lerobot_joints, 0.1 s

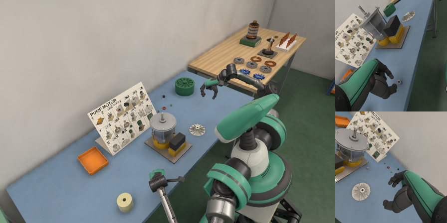R joints 120 71 -58 120 -89 96 -141, 473 -242 262, 0 0 -100, 98 18 0, 47, tips 15 16 124, 24 78 126, 6 78 125, -10 40 66, -21 39 59. L joints 111 114 -87 140 104 -59 -17, 382 298 57, 0 0 -100, -75 66 0, 7, tips 15 -29 123, 16 -60 123, 6 -43 73, -10 -41 65, -21 -39 59. Torso joints 110. Base. Camera -33 683 1056, 51 -55 -66, -75 -66 -3
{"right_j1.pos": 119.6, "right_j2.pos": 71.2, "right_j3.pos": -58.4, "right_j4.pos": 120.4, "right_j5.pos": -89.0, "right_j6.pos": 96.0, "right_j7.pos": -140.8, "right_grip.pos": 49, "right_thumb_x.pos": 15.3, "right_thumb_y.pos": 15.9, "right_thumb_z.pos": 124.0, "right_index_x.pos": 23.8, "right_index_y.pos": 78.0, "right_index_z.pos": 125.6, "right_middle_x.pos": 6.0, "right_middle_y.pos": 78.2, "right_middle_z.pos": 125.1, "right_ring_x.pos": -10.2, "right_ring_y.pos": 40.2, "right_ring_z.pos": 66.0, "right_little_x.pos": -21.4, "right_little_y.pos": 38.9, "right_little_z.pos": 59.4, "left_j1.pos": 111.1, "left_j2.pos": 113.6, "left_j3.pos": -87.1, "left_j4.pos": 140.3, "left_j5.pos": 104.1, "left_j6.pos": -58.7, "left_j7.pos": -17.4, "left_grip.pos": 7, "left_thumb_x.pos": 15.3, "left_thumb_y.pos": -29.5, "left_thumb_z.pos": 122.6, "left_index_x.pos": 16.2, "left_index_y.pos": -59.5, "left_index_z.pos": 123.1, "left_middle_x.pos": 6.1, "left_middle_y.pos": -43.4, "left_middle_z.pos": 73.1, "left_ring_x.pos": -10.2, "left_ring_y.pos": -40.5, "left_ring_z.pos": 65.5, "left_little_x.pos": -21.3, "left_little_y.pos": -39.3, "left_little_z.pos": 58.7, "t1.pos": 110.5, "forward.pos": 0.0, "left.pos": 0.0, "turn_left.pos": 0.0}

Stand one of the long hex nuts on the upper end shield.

{"right_j1.pos": 119.6, "right_j2.pos": 71.2, "right_j3.pos": -58.4, "right_j4.pos": 120.4, "right_j5.pos": -89.0, "right_j6.pos": 96.0, "right_j7.pos": -140.8, "right_grip.pos": 49, "right_thumb_x.pos": 15.1, "right_thumb_y.pos": 16.1, "right_thumb_z.pos": 124.0, "right_index_x.pos": 23.9, "right_index_y.pos": 77.9, "right_index_z.pos": 125.5, "right_middle_x.pos": 6.0, "right_middle_y.pos": 78.1, "right_middle_z.pos": 125.1, "right_ring_x.pos": -10.3, "right_ring_y.pos": 40.1, "right_ring_z.pos": 65.2, "right_little_x.pos": -21.0, "right_little_y.pos": 38.9, "right_little_z.pos": 59.5, "left_j1.pos": 110.2, "left_j2.pos": 115.4, "left_j3.pos": -89.1, "left_j4.pos": 139.8, "left_j5.pos": 105.3, "left_j6.pos": -57.5, "left_j7.pos": -22.9, "left_grip.pos": 2, "left_thumb_x.pos": 15.4, "left_thumb_y.pos": -32.0, "left_thumb_z.pos": 122.3, "left_index_x.pos": 15.9, "left_index_y.pos": -61.8, "left_index_z.pos": 123.8, "left_middle_x.pos": 6.1, "left_middle_y.pos": -43.4, "left_middle_z.pos": 73.2, "left_ring_x.pos": -10.3, "left_ring_y.pos": -40.7, "left_ring_z.pos": 65.6, "left_little_x.pos": -20.8, "left_little_y.pos": -39.3, "left_little_z.pos": 59.2, "t1.pos": 110.5, "forward.pos": -0.1, "left.pos": 0.0, "turn_left.pos": 0.0}
